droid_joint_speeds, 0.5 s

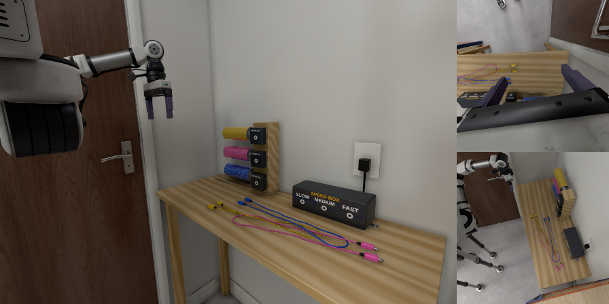R joints -86 109 66 108 64 105 151, 608 195 364, 0 0 -100, 0 100 0, 110. Torso joints 688. Base. Camera 158 -485 345, 77 62 -16, 62 -78 -4

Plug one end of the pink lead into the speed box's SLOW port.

[0.00, 0.00, 0.00, 0.00, 0.00, 0.00, 0.00, 0.00, 0.000, -0.034, -0.177, 0.000]
